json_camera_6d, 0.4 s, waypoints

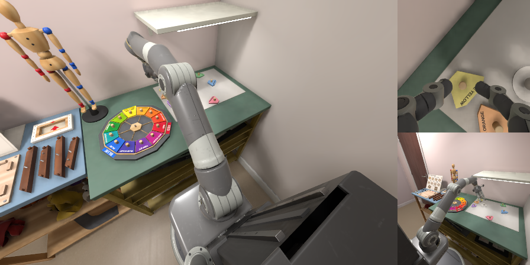R -246 -343 887, 16 24 96, 93 30 -23, 34, tips 0 -30 176, 30 123 158, 0 28 179, -30 122 159. Base. Camera 556, 0 -61 -79
{"arm": {"position": [-0.246, -0.343, 0.887], "rotation": [0.344, -0.922, 0.176, 0.925, 0.301, -0.232], "gripper": 0.034, "thumb": [0.000, -0.030, 0.176], "index": [0.030, 0.123, 0.158], "middle": [0.000, 0.028, 0.179], "ring": [-0.030, 0.122, 0.159]}, "base": [0.000, 0.000, 0.000]}

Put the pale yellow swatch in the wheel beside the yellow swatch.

{"arm": {"position": [-0.246, -0.338, 0.895], "rotation": [0.351, -0.920, 0.173, 0.922, 0.308, -0.236], "gripper": 0.024, "thumb": [0.000, -0.024, 0.176], "index": [0.030, 0.125, 0.157], "middle": [0.000, 0.021, 0.179], "ring": [-0.030, 0.125, 0.157]}, "base": [0.000, 0.000, 0.000]}
